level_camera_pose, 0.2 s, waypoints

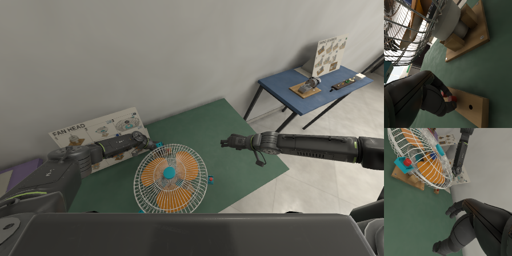R 191 577 297, -2 95 32, -97 -10 24, 61, tips 13 3 105, 20 76 106, 6 76 105, -8 34 55, -18 33 50. L -193 752 353, 10 95 31, -94 -1 33, 3, tips 13 -27 104, 13 -49 105, 5 -37 58, -8 -34 52, -17 -33 47. Base. Head 0 54. Camera 789, 0 81 58, 100 0 0
R548644324498595532403490524061t500500500i500500500m500500500r500500500l500500500 L452688338510595531406499533003t500500500i500500500m500500500r500500500l500500500 B500500500 E500500

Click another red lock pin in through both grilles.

L452685338510595531406500533000t501488497i502511496m500500498r500500499l500500498 E501500
